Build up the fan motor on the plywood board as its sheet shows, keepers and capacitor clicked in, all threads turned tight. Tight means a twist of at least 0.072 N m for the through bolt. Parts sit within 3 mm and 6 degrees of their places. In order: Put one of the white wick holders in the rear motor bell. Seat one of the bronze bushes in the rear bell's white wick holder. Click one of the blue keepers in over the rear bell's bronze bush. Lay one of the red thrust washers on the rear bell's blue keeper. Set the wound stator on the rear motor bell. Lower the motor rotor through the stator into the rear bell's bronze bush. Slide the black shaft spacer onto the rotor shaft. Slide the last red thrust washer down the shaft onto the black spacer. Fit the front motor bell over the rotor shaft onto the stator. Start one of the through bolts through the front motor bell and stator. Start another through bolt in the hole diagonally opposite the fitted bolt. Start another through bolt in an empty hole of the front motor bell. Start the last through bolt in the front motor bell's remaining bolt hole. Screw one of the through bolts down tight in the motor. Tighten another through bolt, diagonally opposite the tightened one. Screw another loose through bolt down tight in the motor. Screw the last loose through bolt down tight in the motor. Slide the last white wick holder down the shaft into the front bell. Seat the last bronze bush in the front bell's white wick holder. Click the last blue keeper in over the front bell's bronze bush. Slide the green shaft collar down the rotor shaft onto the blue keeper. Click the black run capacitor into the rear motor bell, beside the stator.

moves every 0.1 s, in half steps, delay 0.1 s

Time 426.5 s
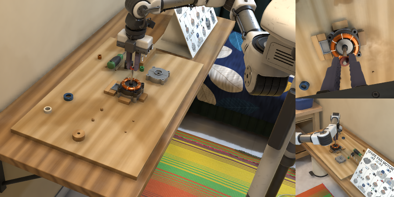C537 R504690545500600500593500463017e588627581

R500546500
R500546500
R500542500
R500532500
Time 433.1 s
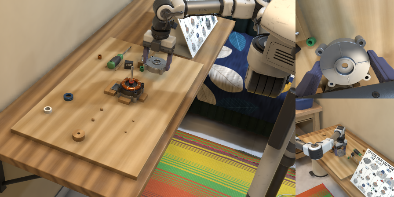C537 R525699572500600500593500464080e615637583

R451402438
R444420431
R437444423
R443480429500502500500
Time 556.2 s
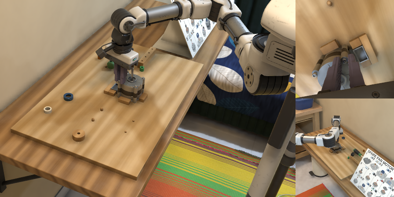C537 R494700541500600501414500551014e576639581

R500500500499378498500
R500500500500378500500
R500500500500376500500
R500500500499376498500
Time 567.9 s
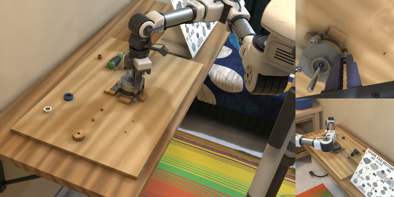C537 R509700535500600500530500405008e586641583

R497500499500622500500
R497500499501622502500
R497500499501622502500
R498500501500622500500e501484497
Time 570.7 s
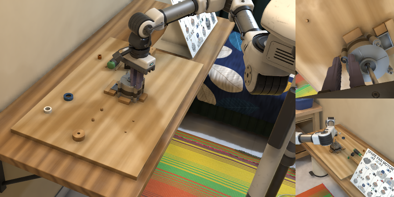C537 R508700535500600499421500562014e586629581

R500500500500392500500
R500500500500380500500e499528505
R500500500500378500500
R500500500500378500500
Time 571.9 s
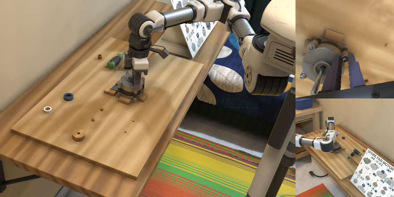C537 R508700535500600500531500405014e586641583

R500500500500378500500
R500500500500378500500
R500500500500378500500e498518501
R500500500500378500500
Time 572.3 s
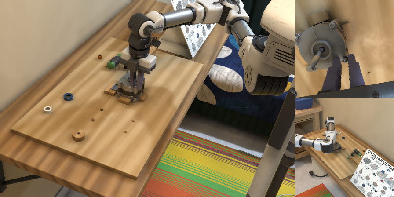C537 R508700535500600500593500464014e585644584

R500500500500378500500
R500500500500378500500
R500500500500378500500
R500500500500378500500
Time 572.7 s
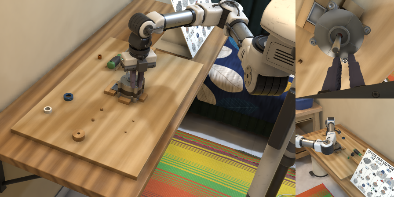C537 R508700535500600500587501550014e585647584

R500500500500378500500
R500500500500378500500e495516499
R500500500500378500500
R500500500500378500500
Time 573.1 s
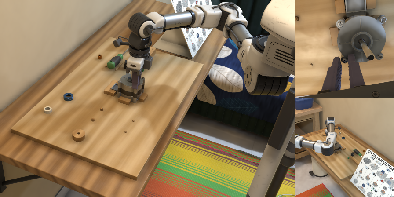C537 R508700535500600499516501599014e585649584

R500500500500404500486
R500500500500452500500
hold
hold
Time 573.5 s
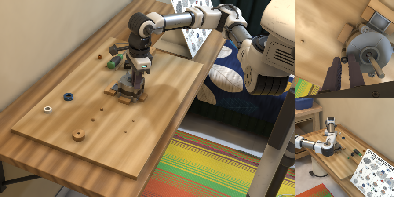C537 R508700535500600499462501592014e585651584

hold
hold
R500502500500526500500
R500502500500574500500
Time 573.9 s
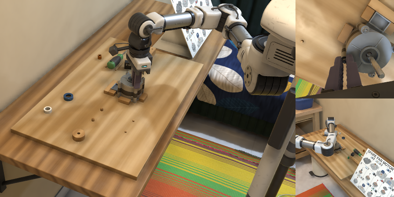C537 R508700535500600499464501593008e585651584

R500500500500608500500
R500500500500620500500e500498500
R500500500500622500500
R500500500500622500500
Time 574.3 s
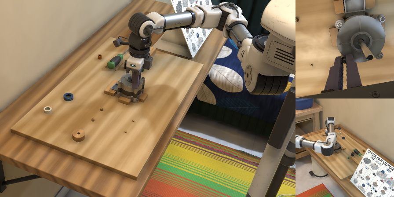C537 R508700535500600500539501592008e585649584

R499500498500622500500
R499500498500622500500
R499500498500622500500
R499500498500622500500
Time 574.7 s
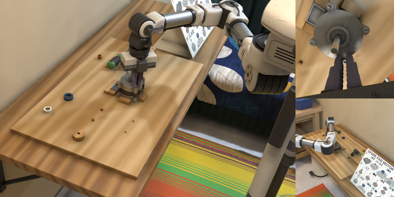C537 R508700535500600500596500528008e585647584

R499500498500622500500
R499500498500622500500
R499500498500622500500
R499500498500622500500
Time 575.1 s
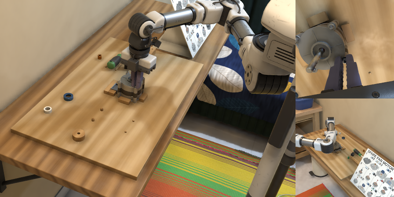C537 R509700535500600500582500443008e585644584

R499500498500622500500e499492498
R497500499500624500500
R497500499501624502500
R497500499501622502500
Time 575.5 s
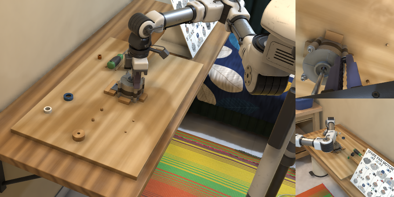C537 R509700535501600500506500400008e585642583

R497500499501622502500
R497500499500622500500
R498500501500622500500e501484497
R498500501501622502500
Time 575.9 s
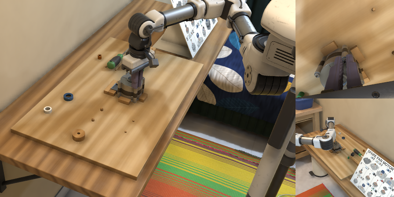C537 R509700535500600499427500432008e586637583

R498500501501622502500
R498500501500622500500
R498500501500622500500e500480496
R498500501500622500500
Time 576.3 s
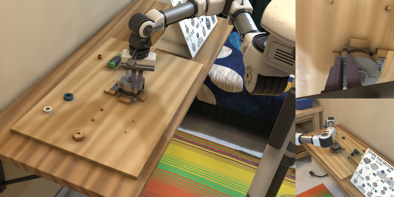C537 R508700535500600499401500514008e586633582

R498500501500596500500
R500500500500548500500
R500500500500514500500
hold
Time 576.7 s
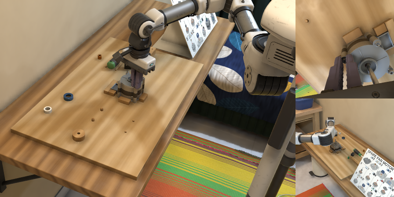C537 R508700535500600499423500564008e586629581

hold
R500500500500500500510
R500500500500500500506
hold
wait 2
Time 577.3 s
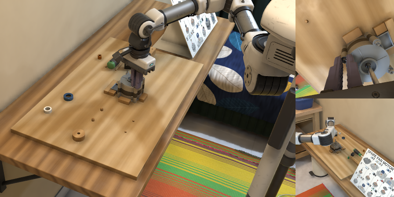C537 R508700535500600499423500564014e586629581

hold
R500500500500472500500
R500500500500426500500
R500500500500392500500
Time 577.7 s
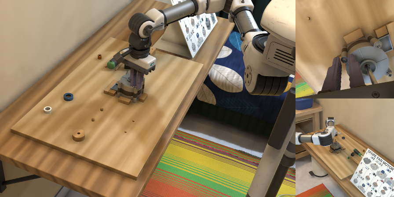C537 R508700535500600499415500552014e586629581

R500500500500380500500e500530507
R500500500500378500500
R500500500500378500500
R500500500501376502500
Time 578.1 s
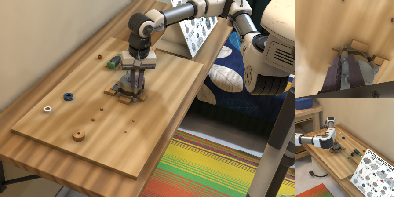C537 R508700535500600499405500469014e586635582

R500500500501376502500
R500500500500378500500
R500500500500378500500
R500500500500378500500e497524502
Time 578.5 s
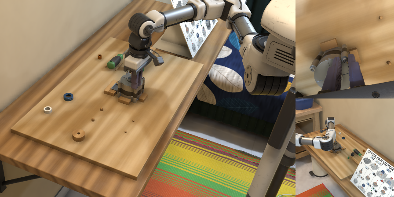C537 R508700535500600499465499406014e586638583

R500500500500378500500
R500500500500378500500
R500500500500378500500
R500500500500378500500
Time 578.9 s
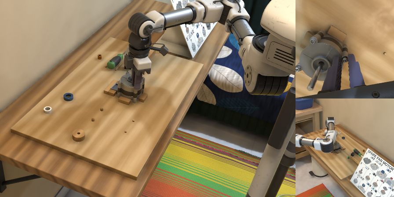C537 R508700535500600500551500414014e586642583

R500500500500378500500
R500500500500378500500
R500500500500378500500
R500500500500378500500e498520501
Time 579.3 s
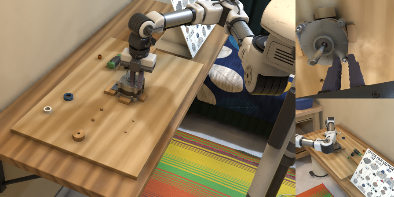C537 R508700535500600500599500485014e585645584

R500502500500378500500
R500502500500378500500
R500500500500378500500
R500500500500376500500
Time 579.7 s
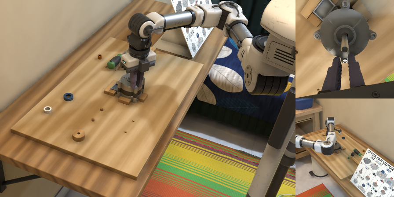C537 R508700535500600500574500567014e585648584

R500500500500376500500
R500500500500378500500
R500500500500378500500e497510499
R500500500500404500486
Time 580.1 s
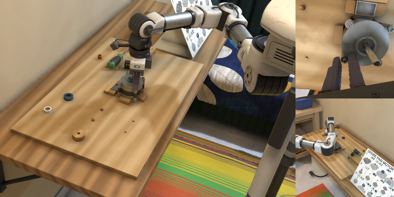C537 R508700535500600500493500600014e585650584

R500500500500452500500
hold
hold
hold
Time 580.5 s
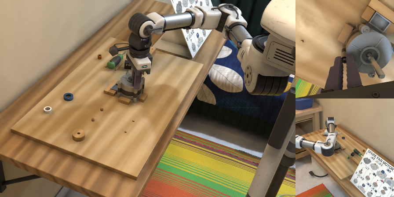C537 R508700535500600500462500592008e585651584

hold
R500500500500526500500
R500500500500574500500
R500500500500608500500e500498500
R500500500500620500500
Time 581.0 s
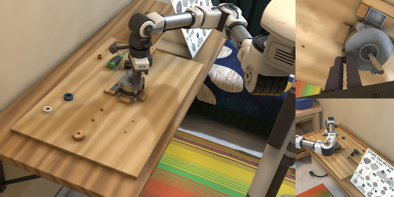C537 R508700535500600500485500599008e585650584

R500500500500622500500
R500500500500622500500
R500500500500622500500
R499500498500622500500
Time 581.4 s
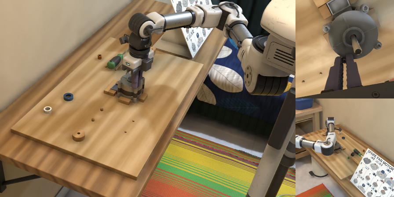C537 R508700535500600500567500574008e585648584

R499500498500622500500e500490500
R499500498500622500500
R499500498500622500500
R499500498500622500500
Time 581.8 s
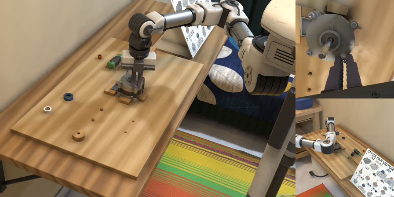C537 R509700535500600500600500495008e585646584

R499500498498624501500e499494498
R499500498498624501500
R499500498500622500500
R499500498500622500500
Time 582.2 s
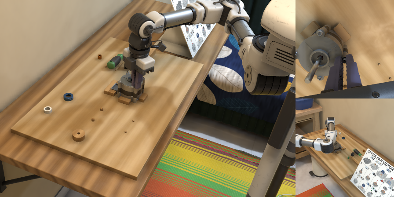C537 R509700535500600500558500419008e586643584

R497500499500622500500
R497500499500622500500
R497498499501622502500e502488499
R497498499501622502500
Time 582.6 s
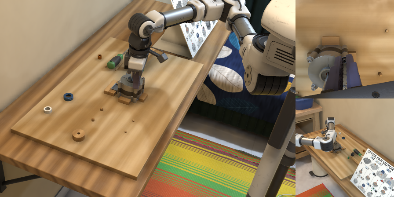C537 R509700535500600499474500404008e586639583

R498498501500622500500
R498498501500622500500
R498498501500622500500
R498498501500622500500
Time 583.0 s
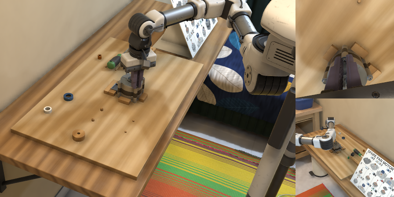C537 R509700535500600499408500460008e586636583

R498498501500622500500e500478496
R498498501502624499500
R498498501502596499500
R500498500500548500500
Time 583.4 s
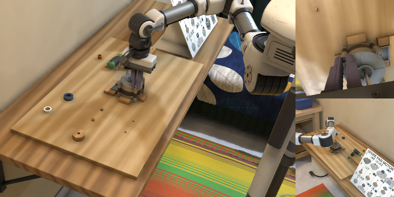C537 R508700535500600499411500546008e586631582

hold
hold
R500498500500500500510
R500498500500500500506
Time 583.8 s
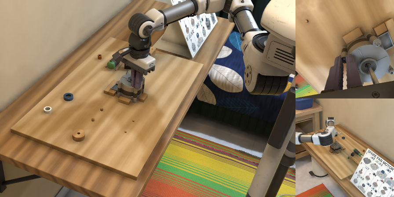C537 R508700535500600499423500564008e586629581

hold
hold
R500500500500492500500
R500500500500450500500
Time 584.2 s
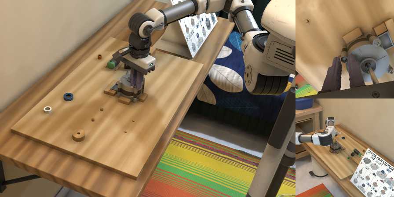C537 R508700535500600499423500564014e586629581

R500500500500406500500
R500502500500384500500e499530505
R500502500500378500500
R500500500500376500500
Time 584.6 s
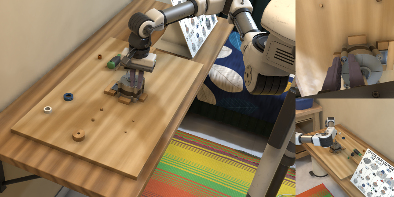C537 R508700535500600500401500513014e586633582

R500498500501378502500
R500500500500378500500
R500502500500378500500
R500500500500378500500e500524504
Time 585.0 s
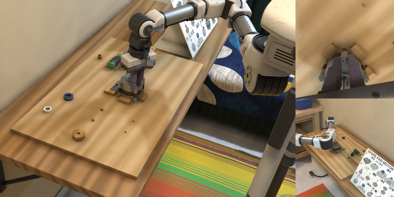C537 R508700535500600500428500431014e586637583

R500500500500378500500
R500500500500378500500
R500502500500378500500
R500500500500378500500
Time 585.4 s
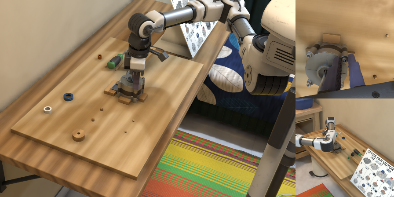C537 R508700535500600500508500400014e585641583

R500500500500378500500
R500500500500378500500
R500500500500378500500e498520501
R500500500500378500500
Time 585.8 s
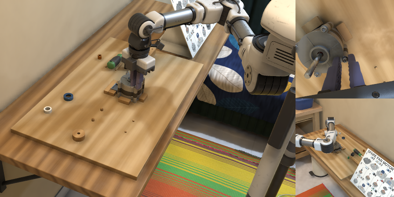C537 R508700535500600500583500444014e585644584

R500500500500378500500
R500500500500376500500
R500500500500376500500
R500500500500378500500
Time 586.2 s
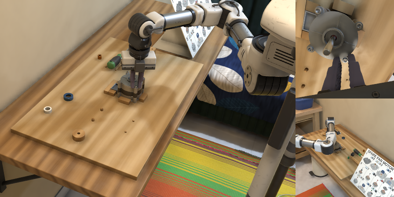C537 R508700535500600500596500529014e585647584

R500500500500378500500
R500500500500378500500e501516502
R500500500500378500500
R500500500500378500500
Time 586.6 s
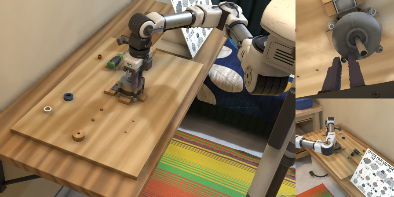C537 R508700535499600500537501593014e585650584

R500502500502386499486
R500500500500428500500
R500500500500472500500
hold
